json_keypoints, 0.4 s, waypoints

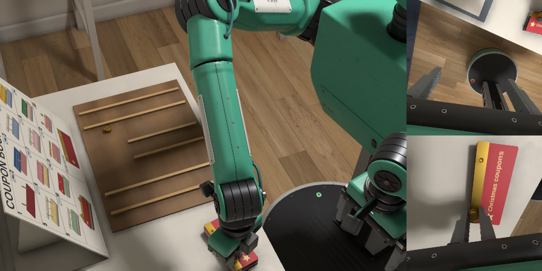R 547 101 44, 0 -1 -100, -97 -26 0, 17. L 400 280 233, 0 0 -100, 0 -100 0, 110. Base. Camera 905 539 1059, -36 -56 -75, -84 54 0
{"right": {"points": [547.2, 101.9, 163.8, 564.6, 105.4, 43.8, 529.3, 96.1, 43.9]}, "left": {"points": [400.1, 279.9, 353.2, 399.9, 214.9, 233.2, 399.8, 344.9, 233.2]}, "base": [0.0, 0.0, 0.000]}

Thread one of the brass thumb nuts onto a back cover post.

{"right": {"points": [547.3, 100.7, 159.1, 571.8, 106.2, 39.0, 521.9, 93.5, 39.3]}, "left": {"points": [401.0, 279.8, 352.8, 400.8, 214.8, 232.9, 400.7, 344.8, 232.8]}}
